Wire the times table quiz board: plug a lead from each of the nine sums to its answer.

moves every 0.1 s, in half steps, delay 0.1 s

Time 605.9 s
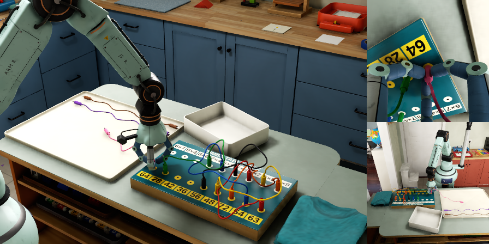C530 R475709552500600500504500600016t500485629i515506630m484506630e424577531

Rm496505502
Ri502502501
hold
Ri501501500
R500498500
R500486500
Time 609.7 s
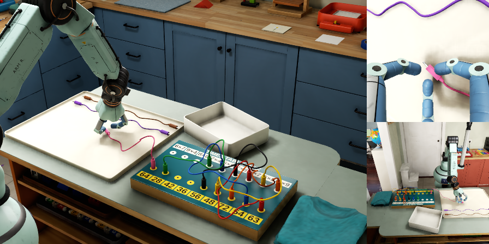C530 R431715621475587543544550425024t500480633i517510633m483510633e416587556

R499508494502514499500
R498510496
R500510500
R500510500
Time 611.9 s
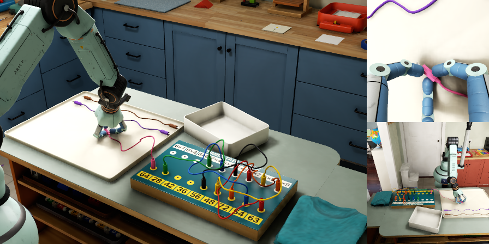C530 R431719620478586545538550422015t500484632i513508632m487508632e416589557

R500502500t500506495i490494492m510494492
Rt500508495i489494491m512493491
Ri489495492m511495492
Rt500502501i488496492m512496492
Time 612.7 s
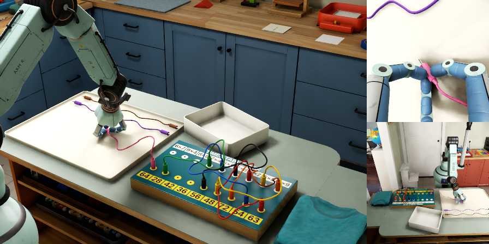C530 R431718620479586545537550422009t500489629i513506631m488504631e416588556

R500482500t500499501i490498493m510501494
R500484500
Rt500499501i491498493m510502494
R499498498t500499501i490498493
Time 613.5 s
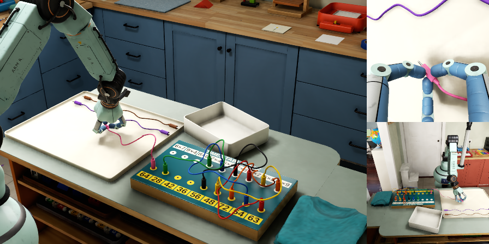C530 R431715620479587545538550422011t500487630i513506631m488506631e415586555

Rt500498501i491499494m508500495
R500498500
R502492499499500498500
R504482498497498495500t500500501i490499494
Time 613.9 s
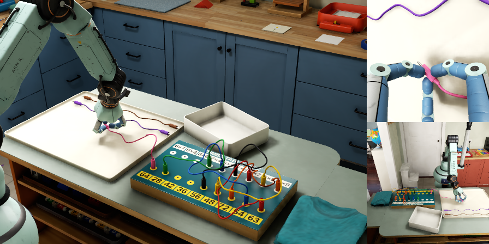C530 R431714620479587545538550422012t500486630i513506631m488507631e415586555

R506464494493496490500t500501500m509499494
R510450490487494484500
R522440481481492478500
R532436471477490474500i489498493
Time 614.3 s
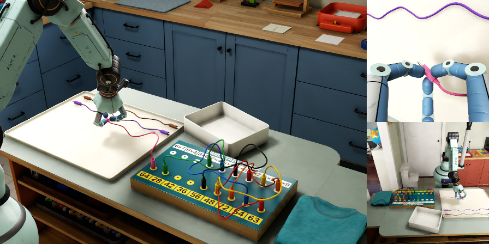C530 R433706618486591538545540420012t500486631i513506631m488507631e410580551

R545440462473488471500t500502499i488498492m511498493
R559444450472486470500t500504498i487497491m512497492
R571454441469486469500i486497491m513496491
R577466436467486468500
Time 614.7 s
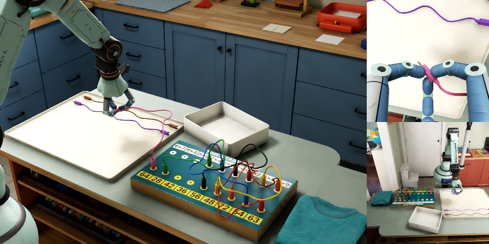C530 R445693608504598519558513420011t500488630i513506631m488507631e404573544

R576482434466486471500t500501500m513497491
R577496433466486471500i487498491m512497492
R577508433464486472500t500499501
R577518433462486473500m512498492
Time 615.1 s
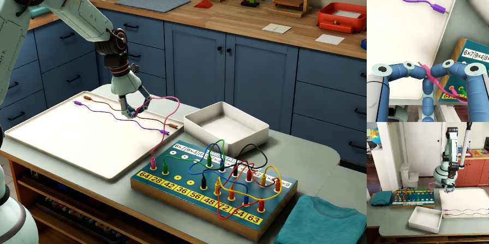C530 R463690593525597497566480427010t500489629i512506631m488507631e404572542

R577524433462486473500m512497491
R577526433461488474500
R578526430462488475500i486498490m513497491
R576526434465490478500
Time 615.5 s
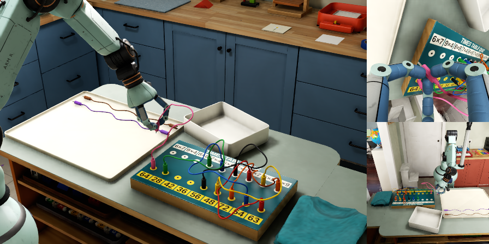C530 R483695576547584473565446446011t500487630i512506631m488507630e412579547

R573526442473492483500t500501500
R569526451478494489500
R563524457486496492500
R556522465493498495500
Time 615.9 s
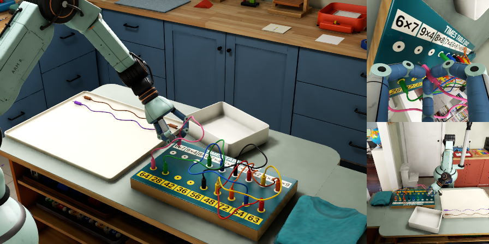C530 R497699566555575463562433458011t500488630i512506631m488507631e419585549

R547516473i486498490
R539512479t500500501
R525508487500500500500
R514504492
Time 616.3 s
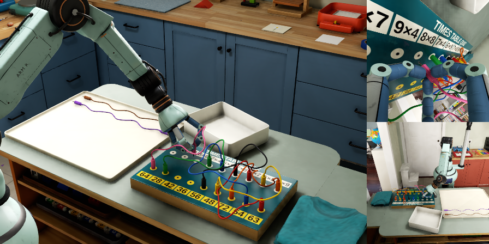C530 R507702560556573461561432460011t500488630i512507631m488507631e426590548

R507500496
hold
hold
Rt500499501
Ri486499490
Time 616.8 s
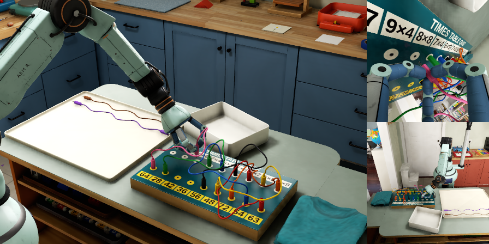C530 R508702559556573461561432460011t500488630i512507631m488507631e426590548

R500504500
R501510502i485498489m514497490
R499512503502500499500t500501500
R499510503
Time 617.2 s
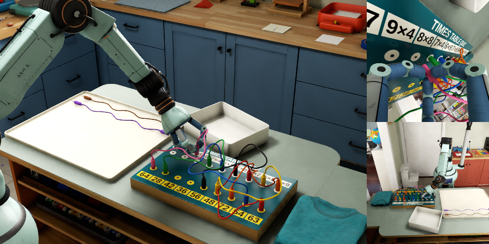C530 R508703559556573461561432459011t500487630i512507630m488507630e427591549

R500506500
R502504499i485498490m513497491
R501504497i486498490
R499504498
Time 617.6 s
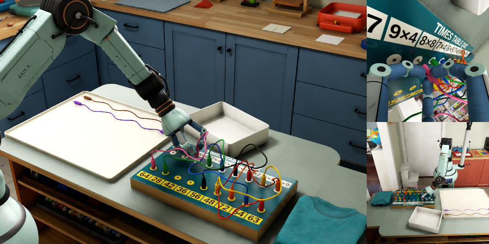C530 R508705560557573462561432459011t500487630i512507631m488507630e427591549

R500504500m513498491
R502506499
hold
R500504500
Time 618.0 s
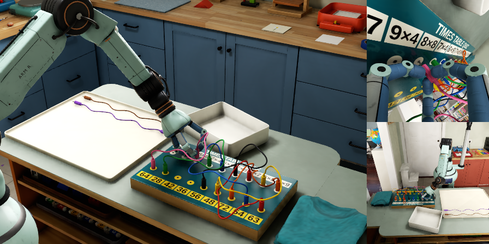C530 R508706559557573462561432459011t500487630i512507631m488507630e428592549

R498504501
R500504500i486498490
R500504500
R500500500t500500501i487498491
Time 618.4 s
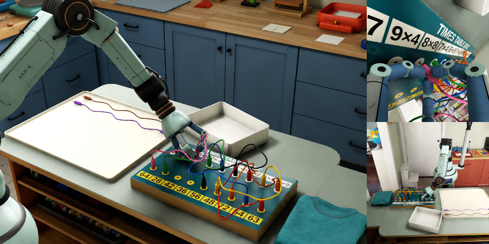C530 R508707559557573462561432459011t500487630i512508631m488507630e428592549

hold
Ri486498490
hold
hold
hold
